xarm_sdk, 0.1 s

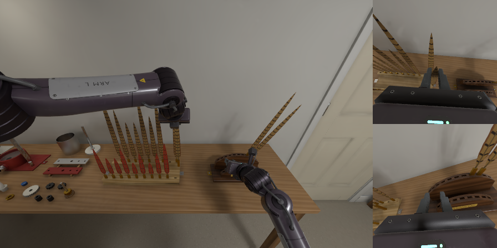R 619 -214 142, 86 12 -49, 0 -97 -23, 26. L 658 43 344, 71 0 -71, 0 -100 0, 16. Base. Head 0 31. Camera 145 0 651, 85 0 -52, 0 -100 0
right.set_servo_cartesian([619.5, -213.8, 142.2, -154.5, -57.0, -21.9])
right.set_gripper_position(202)
left.set_servo_cartesian([657.6, 42.8, 343.9, 180.0, -45.0, 0.0])
left.set_gripper_position(125)
base.move(0.0, 0.0, 0.0)
head.move(0.0, 31.4)

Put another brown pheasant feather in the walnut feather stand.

right.set_servo_cartesian([612.6, -161.4, 138.1, -160.3, -58.5, -17.0])
left.set_servo_cartesian([647.0, -3.4, 345.0, 180.0, -45.0, 0.1])
left.set_gripper_position(100)
base.move(-0.1, -0.2, 0.0)
